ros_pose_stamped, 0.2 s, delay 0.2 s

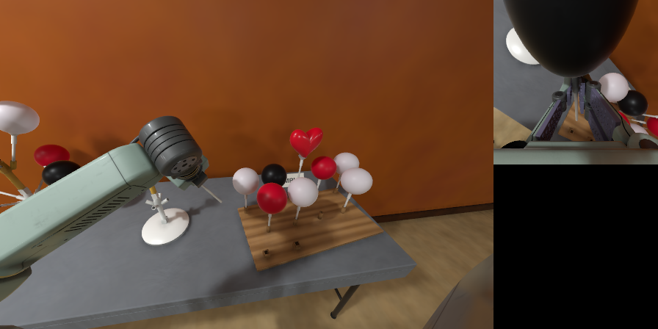R 648 -106 356, 65 -19 -74, 24 -87 44, 9. Base. Camera 234 -45 645, 74 -42 -52, -50 -87 0
pose: {position: {x: 0.6484, y: -0.1059, z: 0.3563}, orientation: {x: 0.911, y: 0.193, z: 0.320, w: 0.172}}
gripper: {position: 0.0089}
base: {forward: 0.0000, left: 0.0000, turn_left: 0.000}

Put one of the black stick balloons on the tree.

pose: {position: {x: 0.7023, y: -0.0173, z: 0.3405}, orientation: {x: 0.902, y: 0.264, z: 0.309, w: 0.142}}
gripper: {position: 0.0003}
base: {forward: -0.0001, left: 0.0000, turn_left: 0.000}
